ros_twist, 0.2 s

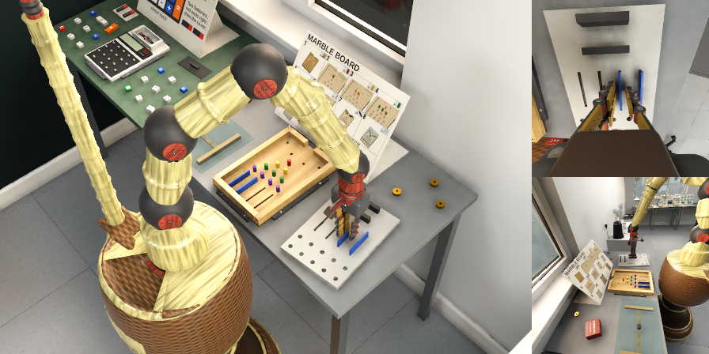R 425 -235 43, 0 0 -100, 5 -100 0, 20. Camera -386 -840 1499, 42 48 -77, 71 -70 -5

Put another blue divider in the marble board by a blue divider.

twist: {linear: {x: 0.000, y: 0.000, z: -0.012}, angular: {x: 0.00, y: 0.00, z: 0.00}}
gripper: {position: 0.000}
